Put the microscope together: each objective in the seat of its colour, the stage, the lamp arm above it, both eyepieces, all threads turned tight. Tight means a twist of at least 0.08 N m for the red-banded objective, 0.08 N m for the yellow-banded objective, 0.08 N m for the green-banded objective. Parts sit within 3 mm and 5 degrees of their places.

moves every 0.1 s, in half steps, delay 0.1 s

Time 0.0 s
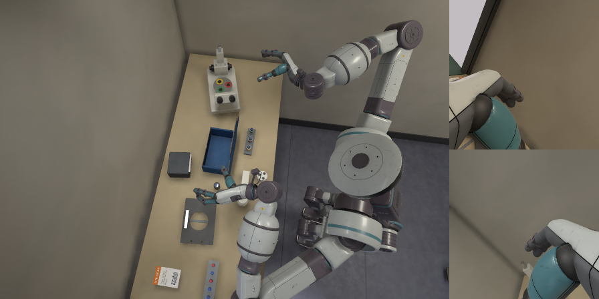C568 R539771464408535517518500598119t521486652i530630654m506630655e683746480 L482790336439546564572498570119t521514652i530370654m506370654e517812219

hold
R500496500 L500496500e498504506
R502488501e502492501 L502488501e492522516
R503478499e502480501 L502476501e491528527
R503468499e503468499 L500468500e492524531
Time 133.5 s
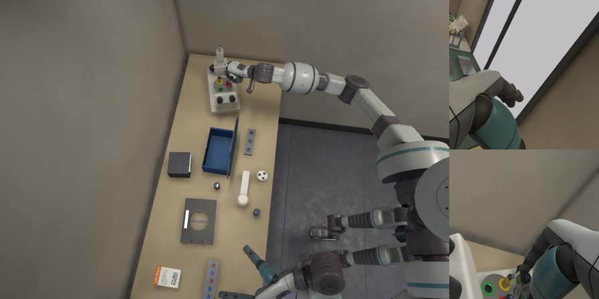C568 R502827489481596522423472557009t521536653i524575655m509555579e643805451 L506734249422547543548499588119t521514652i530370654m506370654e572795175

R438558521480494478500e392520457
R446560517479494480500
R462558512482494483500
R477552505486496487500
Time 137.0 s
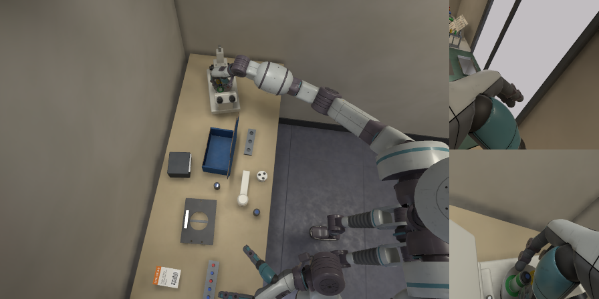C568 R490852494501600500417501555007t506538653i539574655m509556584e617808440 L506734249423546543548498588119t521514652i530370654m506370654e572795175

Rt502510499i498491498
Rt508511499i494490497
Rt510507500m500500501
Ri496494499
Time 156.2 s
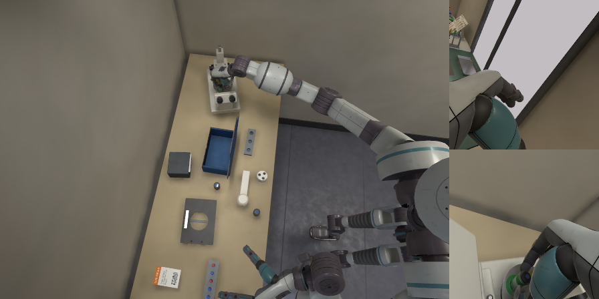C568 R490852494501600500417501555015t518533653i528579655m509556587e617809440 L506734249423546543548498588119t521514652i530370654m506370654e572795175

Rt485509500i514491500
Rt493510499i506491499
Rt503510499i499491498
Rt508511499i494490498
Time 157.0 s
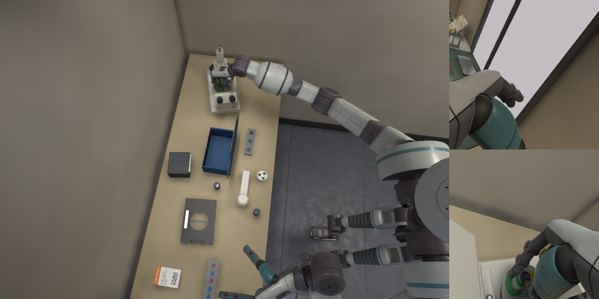C568 R490852494501600500417501555000t508542653i536569655m509556587e617808440 L506734249423546543548498588119t521514652i530370654m506370654e572795175

Rt512506498i494495497
Rt512506498i493494497
Rt512507497i493493497
Rt512509497i494492497
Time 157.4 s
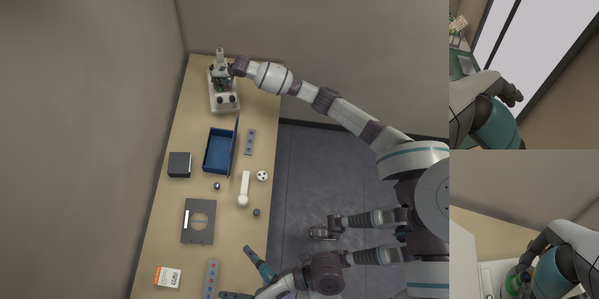C568 R490852494501600500417501555006t516538653i529574655m509556587e617808440 L506734249423547543548498588119t521514652i530370654m506370654e572795175

Rt510510497
Rt505500500i497501500
Rt503498500i499503500
Rt502496500i499505500
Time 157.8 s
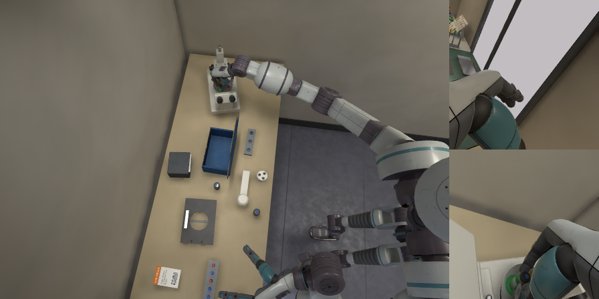C568 R490852494501600500417501555011t522535653i524577655m509556587e617809440 L506734249423546543548499588119t521514652i530370654m506370654e572795175

Rt499497499i501503499
Rt492499500i508500500
Rt485504500i514496500
Rt483508500i515492500
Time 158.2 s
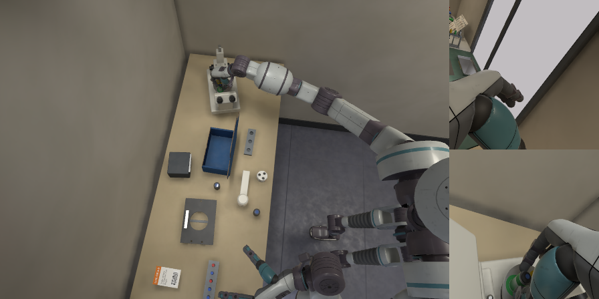C568 R490852494501600500417501555013t515533653i532578655m509556587e617809440 L506734249423546543548498588119t521514652i530370654m506370654e572795175

Rt489509499i509491499
Rt499510500i501491499
Rt506510499i495490498
Rt509510499i494490497
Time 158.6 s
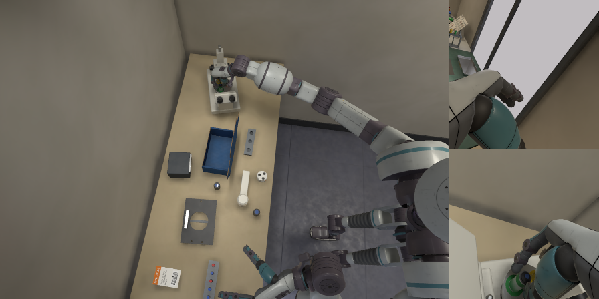C568 R490852494501600500417501555000t506544653i539568654m509556587e617809440 L506734249423546543548498588119t521514652i530370654m506370654e572795175

Rt510506500i496494498
Rt510505500i496494498
Rt511505499i495495498
Rt511505498i493495497
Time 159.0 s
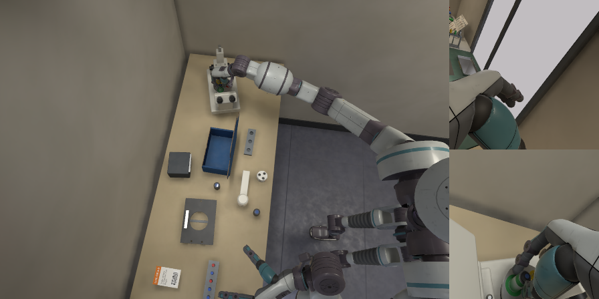C568 R490852494501600500417501555000t509542653i536569655m509556587e617808440 L506734249423546543548498588119t521514652i530370654m506370654e572795175

Rt512506498i493494497
Rt512507498i493494497
Rt512509497i494492497
Rt511510497
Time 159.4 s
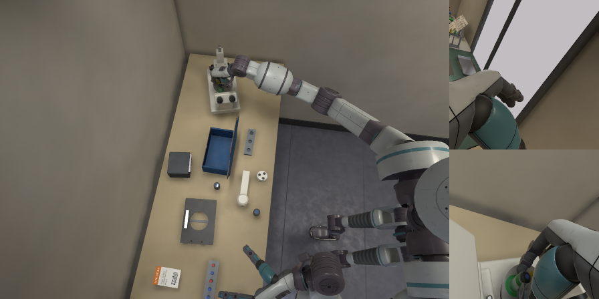C568 R490852494501600500417501555008t517537653i527574655m509556587e617808440 L506734249423547543548498588119t521514652i530370654m506370654e572795175

Rt509511497i498490497
Rt504499500i498502500
Rt503496500i499505500
Rt501496499
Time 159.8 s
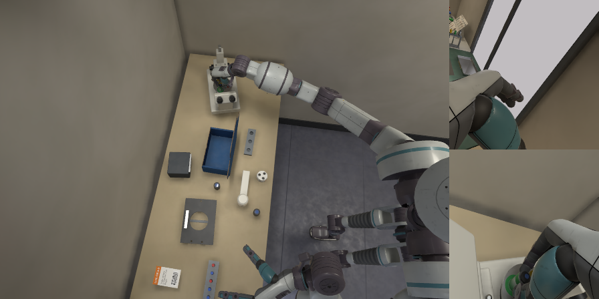C568 R490852494501600500417501555012t523535653i523578655m509556587e617809440 L506734249423546543548499588119t521514652i530370654m506370654e572795175

Rt495498499i505502499
Rt487502500i512498500
Rt483507500i515493500
Rt486509500i513492500
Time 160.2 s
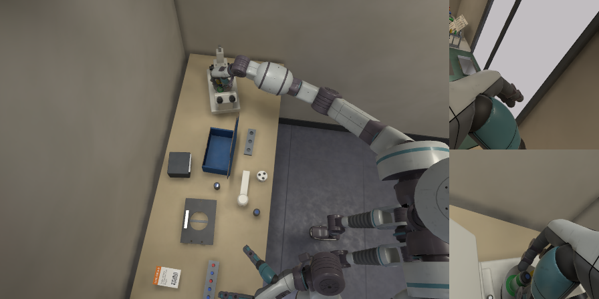C568 R490852494501600500417501555011t511535653i535577655m509556587e617809440 L506734249423546543548498588119t521514652i530370654m506370654e572795175

Rt495509500i505491499
Rt503510499i497490498
Rt508511499i493489497
Rt510507500i495493498
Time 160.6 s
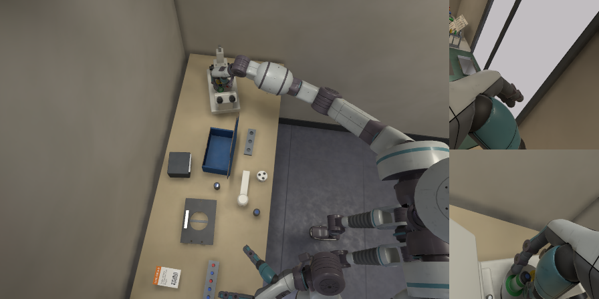C568 R490852494501600500417501555000t506544653i538567654m509556587e617809440 L506734249423546543548498588119t521514652i530370654m506370654e572795175

Ri496494498
Rt510505499i495495498
Rt511506498i494495497
Rt512506498i493495497
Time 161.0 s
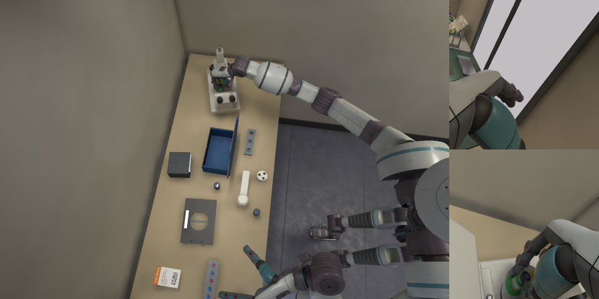C568 R490852494501600500417501555001t510542653i535570655m509556587e617809440 L506734249423546543548498588119t521514652i530370654m506370654e572795175

Rt512506498i494494497
Rt512508497i494493497
Rt511509497i494492497
Rt510510497
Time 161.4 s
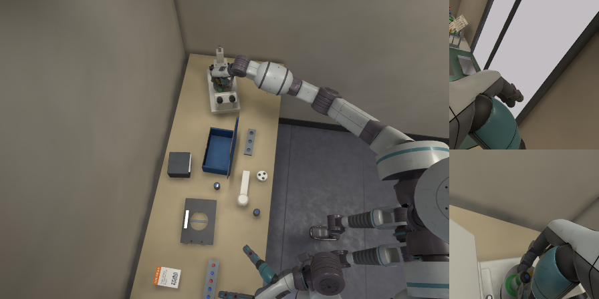C568 R490852494501600500417501555008t519537653i526575655m509556587e617809440 L506734249423547543548499588119t521514652i530370654m506370654e572795175

Rt505500500i498501500
Rt503497500i500503500
Rt501496500i499505500
Rt497497499i502503499
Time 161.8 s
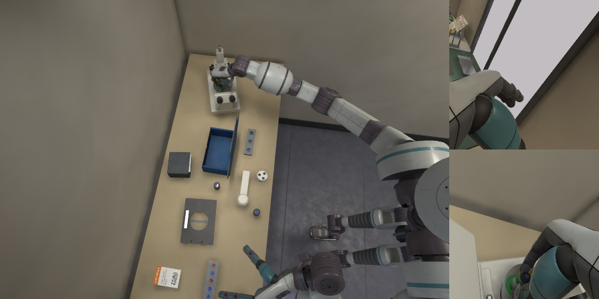C568 R490852494501600500417501555013t523534653i524578655m509556587e617809440 L506734249423546543548498588119t521514652i530370654m506370654e572795175

Rt490500499i509500499
Rt484505500i514495500
Rt484509500i514492500
Rt491509500i508491500
